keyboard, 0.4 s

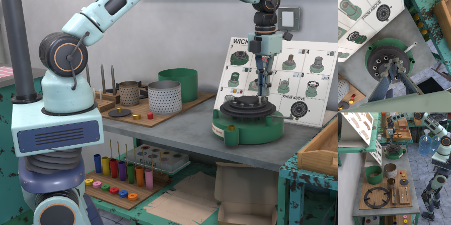R 285 398 1390, -1 100 0, 54 0 -84, 5. Base. Camera 1408, -2 31 95, 100 5 0

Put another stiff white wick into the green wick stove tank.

> f9 x5
